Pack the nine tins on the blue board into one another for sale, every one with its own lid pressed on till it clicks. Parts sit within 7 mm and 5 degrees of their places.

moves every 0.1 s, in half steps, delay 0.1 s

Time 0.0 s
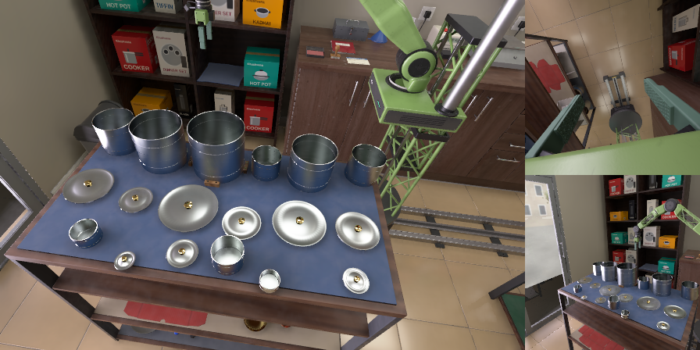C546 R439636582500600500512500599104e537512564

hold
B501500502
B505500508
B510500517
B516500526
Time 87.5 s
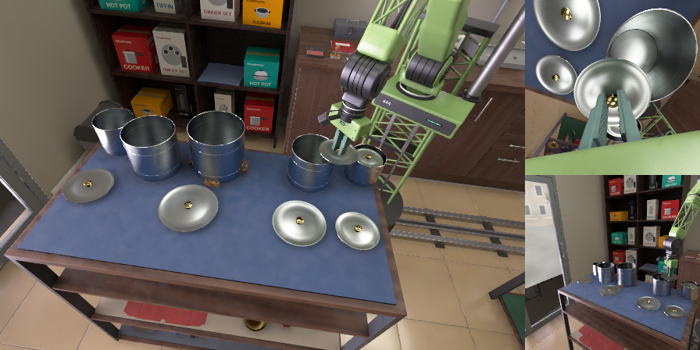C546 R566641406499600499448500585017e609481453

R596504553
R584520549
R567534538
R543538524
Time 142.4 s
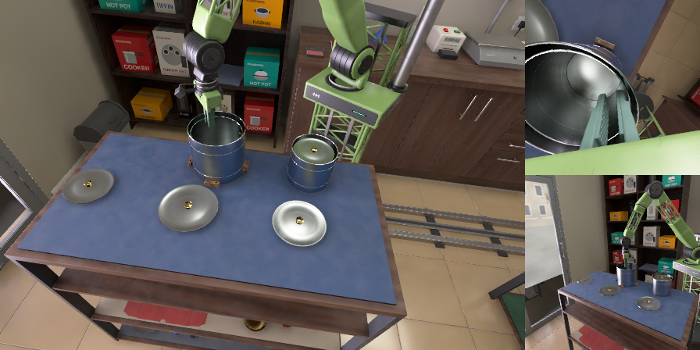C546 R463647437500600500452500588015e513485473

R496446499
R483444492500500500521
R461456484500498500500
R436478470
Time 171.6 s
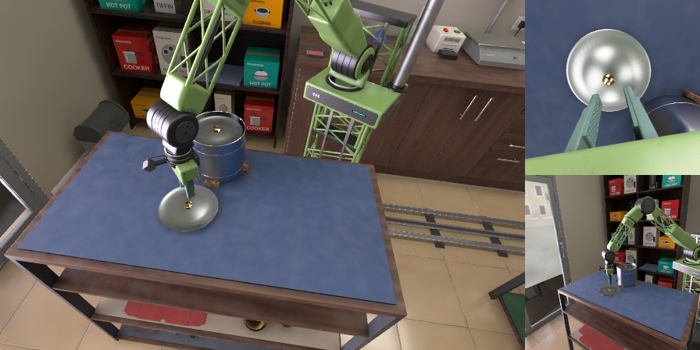C546 R453666379500600500443500582038e505516435

R497514495
R499504499
hold
hold
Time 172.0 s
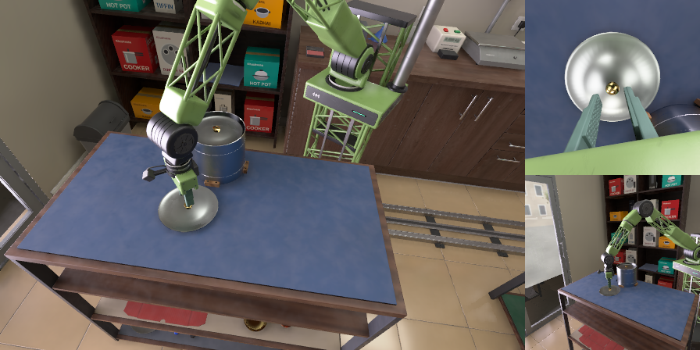C546 R452671377500600500443500582038e503520433

R500510500
R500520500
R500532500
R500536500
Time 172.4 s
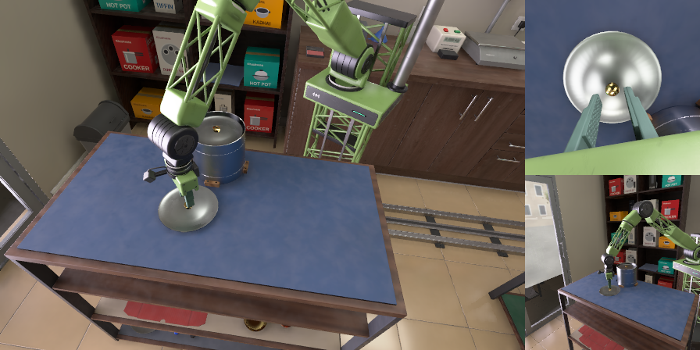C546 R452673377500600500443500582038e503521432

R500532500
R500524500500502500485
R500514500
R500508500
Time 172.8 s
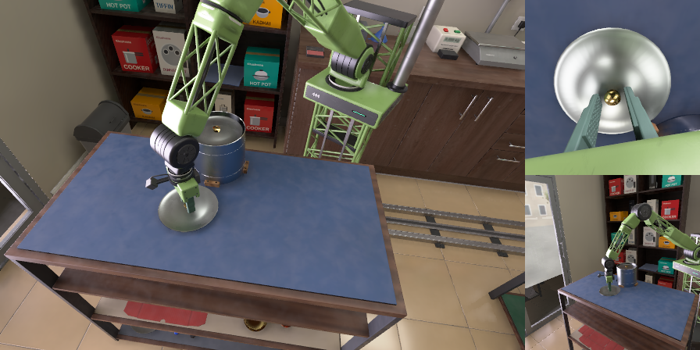C546 R452679377500600500443500582037e501525430

hold
R500500500500500500490
R500500500500500500490
R500500500500500500490
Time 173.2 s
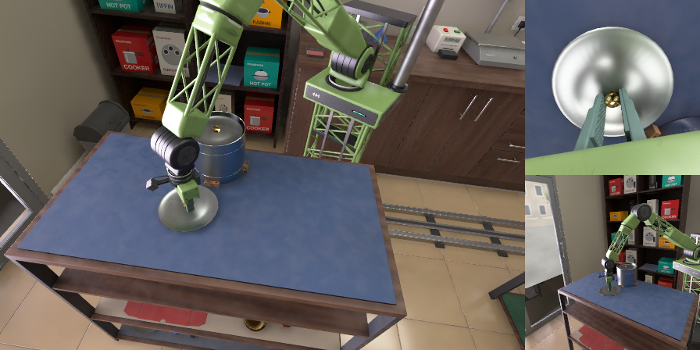C546 R452680377500600500444500583023e500526429

hold
hold
hold
R500490500
R500476500
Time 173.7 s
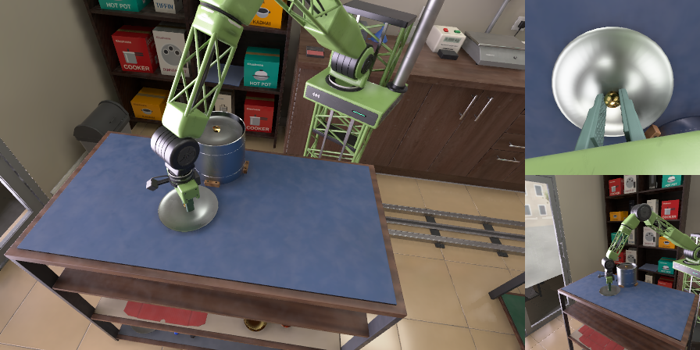C546 R452680377500600500444500583022e500526429

R500452500
R500430500
R501412501
R500402500
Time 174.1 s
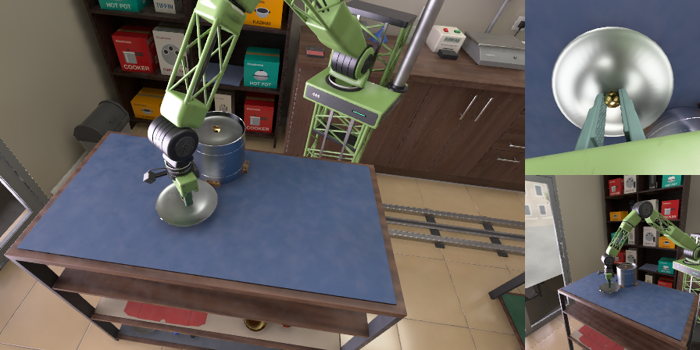C546 R452671377500600500444500583022e503520433

R499398501
R499398501
R503398505
R509404511
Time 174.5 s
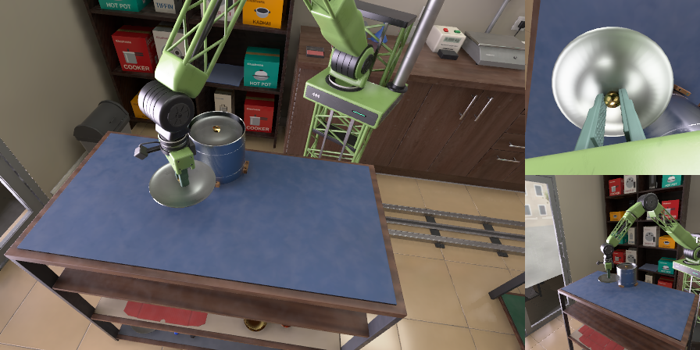C546 R452649377500600500444500583022e510507440

R520424529
R534448546
R546472565
R557488578
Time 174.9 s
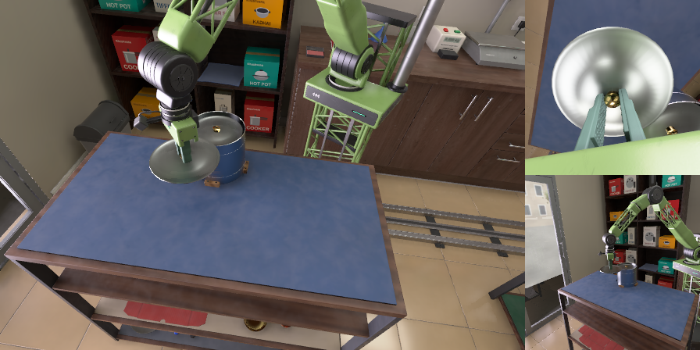C546 R456632383500600500444500583022e517496449

R560496583
R560496583
R552496574
R544498561
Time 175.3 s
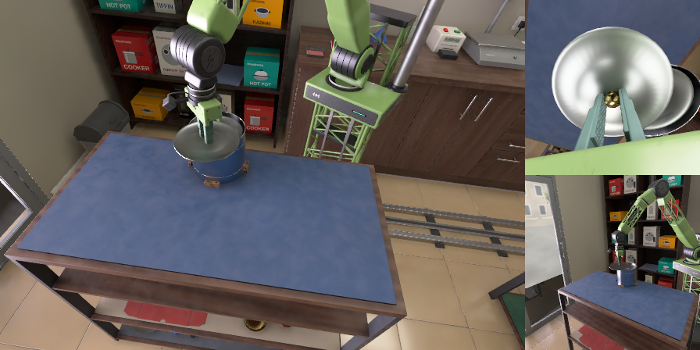C546 R469631401500600499444500583022e525485459

R531500544
R518498527
R508500512
hold
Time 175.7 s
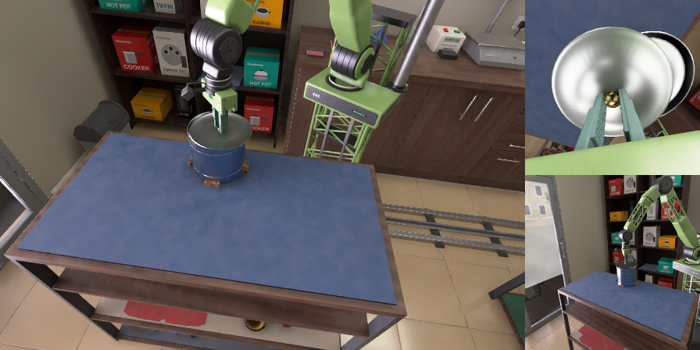C546 R476630411500600500444500583022e529480465

hold
hold
R495498509
R488498522
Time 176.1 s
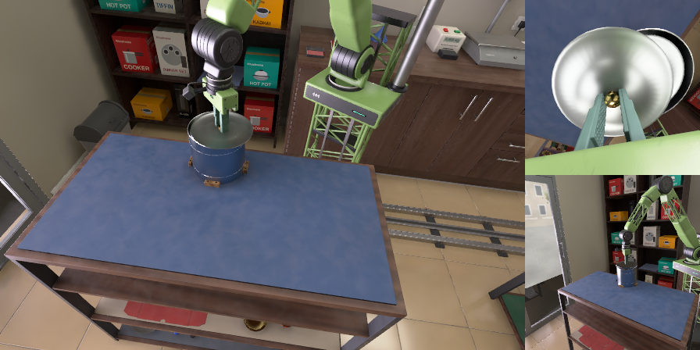C546 R476631411500600500444500583022e529480465

R481500542
R476502554
R476508551
R482514538
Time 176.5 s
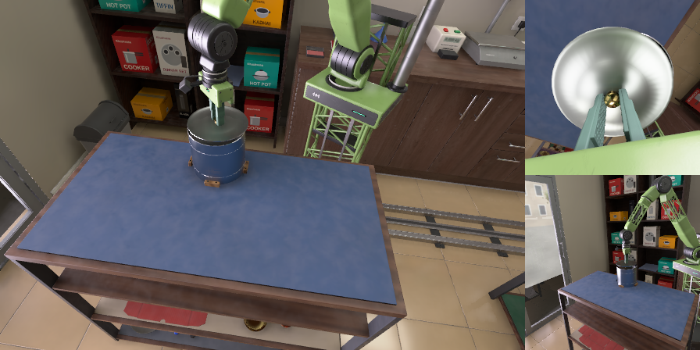C546 R472631421500600500444500583022e527478470

R491524519
R497528506
R500526500
R500522500
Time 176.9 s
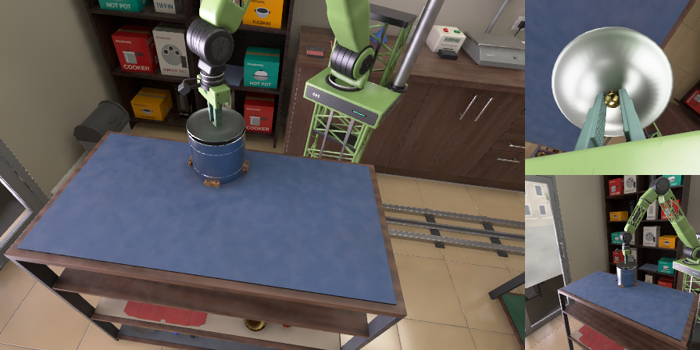C546 R470636424500600500444500583022e523480471

R501520501
R500522500
R500524500
R499530499
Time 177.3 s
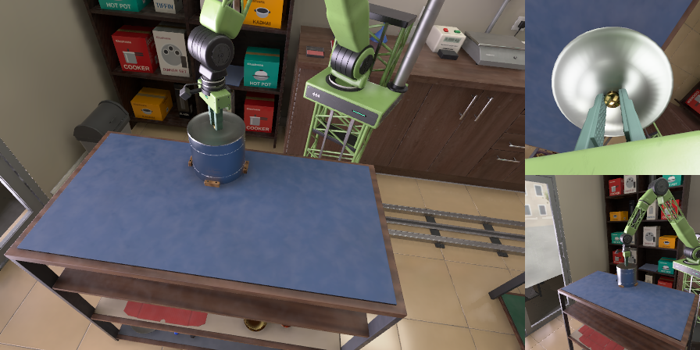C546 R470639425500600500444500583022e521482469

R499532499
R499530499500500500500
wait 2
R499520499
R499512499
R499502499
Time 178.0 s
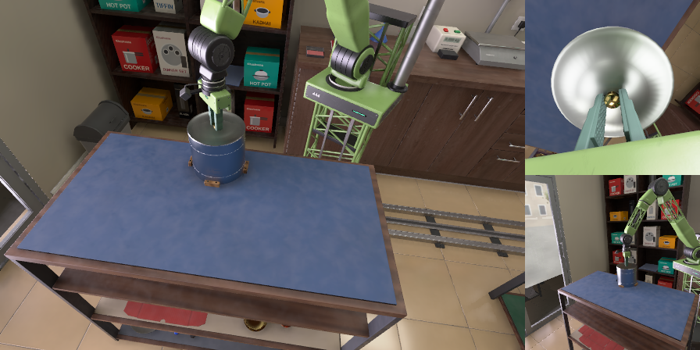C546 R470639425500600500443500582022e521482469

R499494499
R499492499
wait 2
R499494499
R499496499500500500510
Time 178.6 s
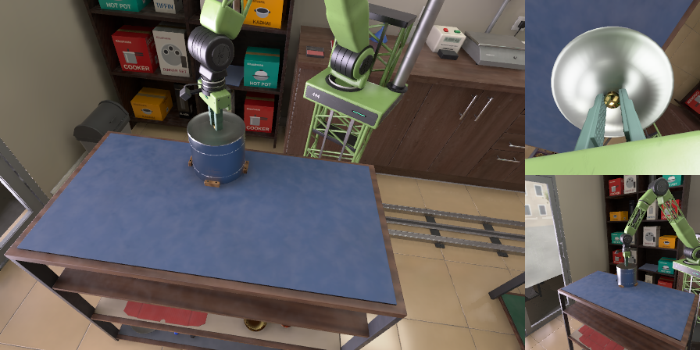C546 R470639425500600500443500582022e521482469

R499498499500500500506
hold
hold
R500498500
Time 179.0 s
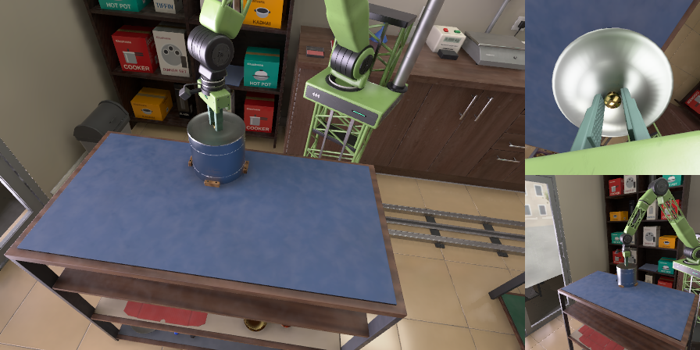C546 R470639424500600500443500582028e521482469

R500490500
R501480501
R501462501
R501444501500500500540
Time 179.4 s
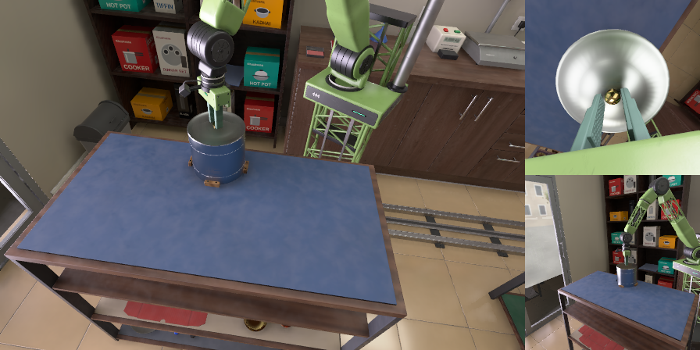C546 R470636425500600500443500582028e522481470

R508426509500500500540
R515416522500500500540
R526420537500500500540
R537432546500500500540
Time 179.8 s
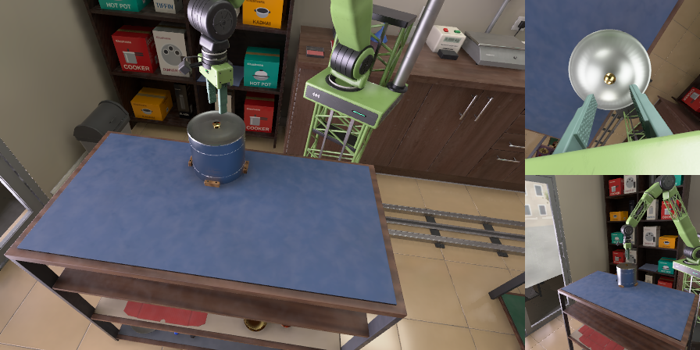C546 R472619428500600500443500582062e531473478

R537444546501500499535
R531456541
R521472527
R512482516500500500500
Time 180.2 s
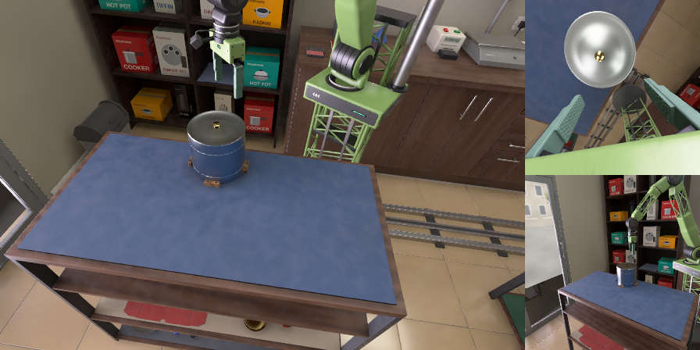C546 R480608437500600500443500582104e543465489

R505492507
hold
hold
hold
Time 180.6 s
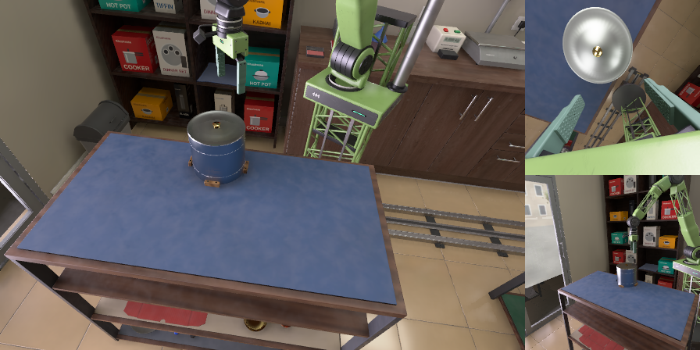C546 R481607439500600500443500582104e545463492

hold
hold
hold
hold
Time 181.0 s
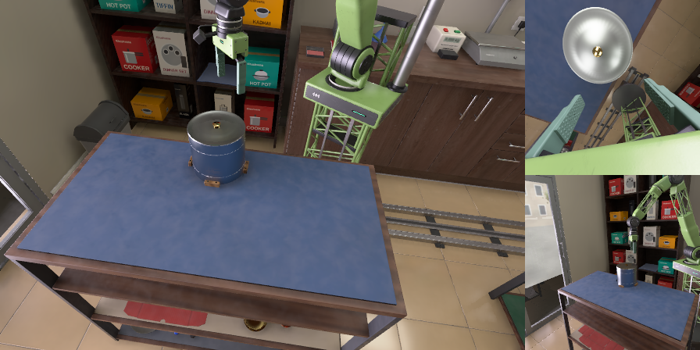C546 R481607438500600500443500582104e545463492

hold
hold
hold
hold
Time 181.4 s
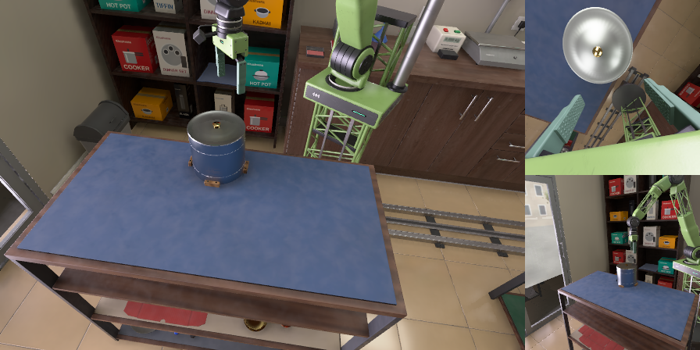C546 R481607438500600500443500582104e545463492

done
